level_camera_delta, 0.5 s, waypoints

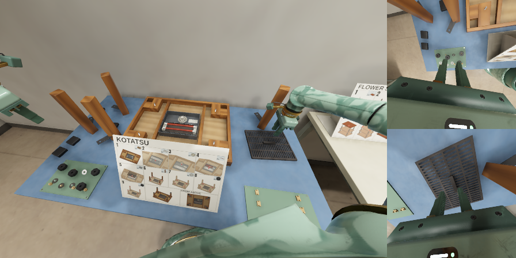R 419 510 416, -1 100 -1, 19 1 98, 30. L -493 281 285, -10 98 19, 87 18 -46, 21. Base. Head -15 50. Camera 640, 0 77 64, 100 0 0

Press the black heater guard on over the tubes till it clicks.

R525567504501486500500 L500500501 B500500500
